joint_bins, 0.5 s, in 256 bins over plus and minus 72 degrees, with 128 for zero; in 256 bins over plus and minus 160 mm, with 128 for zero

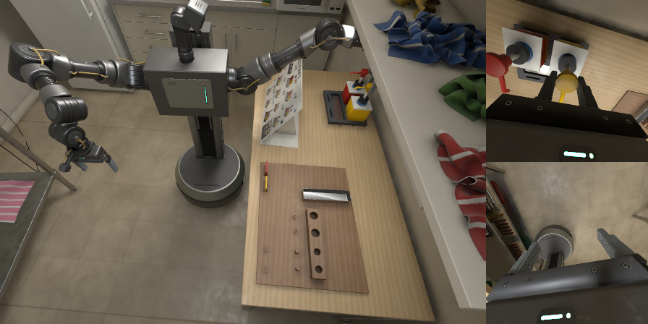R joints 136 33 -127 103 -73 35 152, 512 -301 154, 0 0 -100, 0 -100 0, 110. L joints 5 130 -77 53 -53 71 -44, 49 853 209, 0 0 -100, 100 -3 -1, 38. Torso joints 613. Base. Camera 981 251 949, -55 0 -84, -2 100 2

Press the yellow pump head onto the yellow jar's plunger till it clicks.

128 128 128 128 128 128 128 255 128 128 128 128 128 127 128 67 128 128 128 128
